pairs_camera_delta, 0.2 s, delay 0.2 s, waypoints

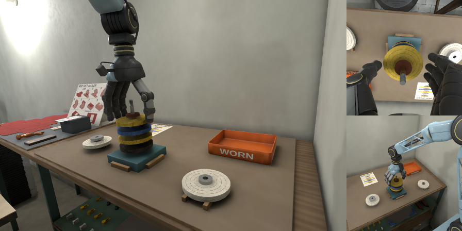R -133 -5 579, 7 97 22, -83 -6 55, 116, tips 0 -72 176, 30 69 178, 0 68 178, -30 69 179. Base. Camera 278, -7 -97 -22

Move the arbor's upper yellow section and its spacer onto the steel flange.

position x=+1 y=+8 z=+2 rotation rx=+0.3 ry=+0.0 rz=-0.4 grip=-6 thumb thumb_x=+0 thumb_y=-4 thumb_z=+0 index index_x=+0 index_y=-11 index_z=+0 middle middle_x=+0 middle_y=-8 middle_z=+0 ring ring_x=+0 ring_y=-10 ring_z=+0 | base forward=+0 left=+0 turn_left=+0.0
